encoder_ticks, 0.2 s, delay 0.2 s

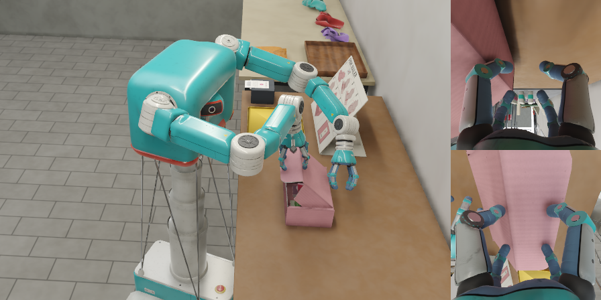R joints 83 31 -69 103 79 -90 -65, 426 -34 190, 14 5 -99, -88 47 -11, 78, tips 0 -46 123, 46 0 123, 0 46 123, -46 0 123. L joints 73 28 -74 62 -79 47 100, 592 23 92, 17 -57 -80, 50 75 -42, 55, tips 0 34 123, 33 0 123, 0 -34 123, -34 0 123. Torso joints 466. Base. Camera 707 -1413 1174, -30 77 -56, 93 37 2
2993,2397,1267,3216,2947,1019,1307,78,0,-46,123,46,0,123,0,46,123,-46,0,123,2878,2367,1204,2750,1145,2588,3188,55,0,34,123,33,0,123,0,-34,123,-34,0,123,466,0,0,2048

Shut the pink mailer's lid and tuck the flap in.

2957,2423,1216,3332,2738,1087,1408,78,0,-46,123,46,0,123,0,46,123,-46,0,123,2877,2365,1205,2747,1146,2588,3185,55,0,34,123,35,0,123,0,-35,123,-33,0,123,466,0,0,2048
